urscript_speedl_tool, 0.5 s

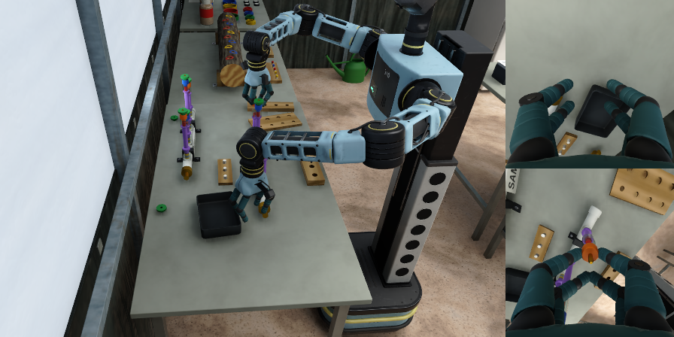R 36 686 1282, 6 100 4, 82 -7 57, 16, tips 19 -16 129, 19 17 130, -19 5 126, -19 -5 126. L 13 780 833, 0 100 0, -83 0 -56, 46, tips 19 31 131, 19 -31 131, -19 -32 131, -19 31 131. Base. Camera 904, 1 61 79, 100 -2 0

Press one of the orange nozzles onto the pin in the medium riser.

speedl(in_tool([0.000, 0.000, 0.003, 0.00, 0.00, 0.00]), a=5) # right
rq_move(252) # right
set_thumb([0.000, 0.000, 0.000]) # right
set_index([0.000, 0.000, 0.000]) # right
set_middle([0.000, 0.000, 0.000]) # right
set_ring([0.000, 0.000, 0.000]) # right
speedl(in_tool([0.000, 0.000, 0.005, 0.00, 0.00, 0.00]), a=5) # left
rq_move(150) # left
set_thumb([0.000, 0.000, 0.000]) # left
set_index([0.000, 0.000, 0.000]) # left
set_middle([0.000, 0.000, 0.000]) # left
set_ring([0.000, 0.000, 0.000]) # left
set_base([0.000, 0.000, 0.000])
